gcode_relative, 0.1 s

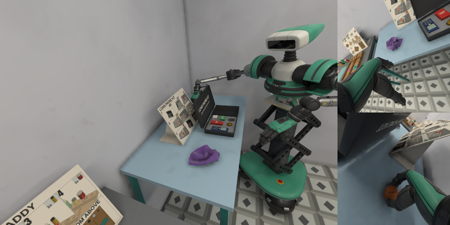R 471 -512 25, -1 0 -100, 69 72 -1, 40, tips 15 18 124, 24 72 125, 6 74 125, -9 41 58, -21 40 53. L 449 296 134, 0 1 -100, -91 41 0, 96, tips 15 12 123, 21 -106 124, 4 -106 125, -13 -107 122, -28 -104 102. Base. Camera 1069 761 669, -21 -87 -44, -94 29 -15

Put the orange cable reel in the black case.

T1 G91 G1 X0.2 Y0.3 Z3.1 A0.0 B0.0 C0.0 S24.8
T1 M100 (thumb) -0.1 1.1 -0.1
